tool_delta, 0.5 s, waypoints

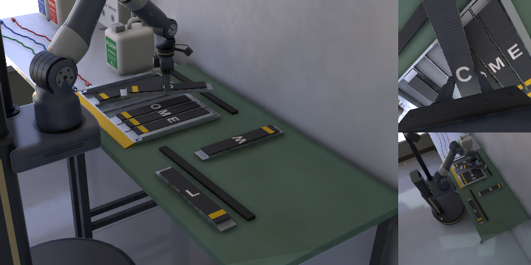R -107 935 1962, 1 100 0, 17 0 -99, 49. Base. Camera 1026, 1 50 87, 100 -2 0

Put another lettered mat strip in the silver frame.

R471469500500500452490
